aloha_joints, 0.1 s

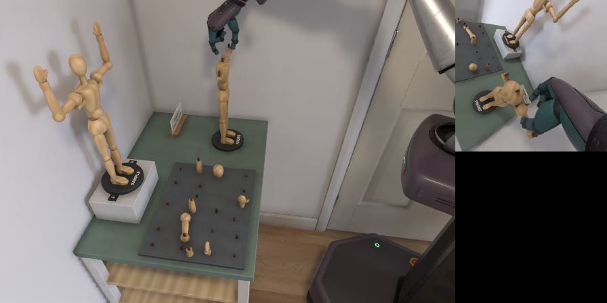R joints 19 53 32 46 -5 63 -59, 735 -5 342, 3 -18 -98, 58 80 -13, 24, tips 15 20 124, 15 74 125, 6 44 74, -10 40 66, -22 39 60. Torso joints 680. Camera 218 763 745, 41 -62 -67, -84 -55 -1
[0.330, 0.921, 0.564, 0.806, -0.082, 1.097, -1.031, 0.25, 0.015, 0.020, 0.124, 0.015, 0.074, 0.125, 0.006, 0.044, 0.074, -0.010, 0.040, 0.066, -0.022, 0.039, 0.060, 0.680]

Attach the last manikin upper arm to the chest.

[0.325, 0.812, 0.568, 0.954, -0.071, 1.020, -0.963, 0.25, 0.015, 0.020, 0.124, 0.015, 0.073, 0.125, 0.006, 0.044, 0.074, -0.010, 0.041, 0.066, -0.021, 0.039, 0.059, 0.680]
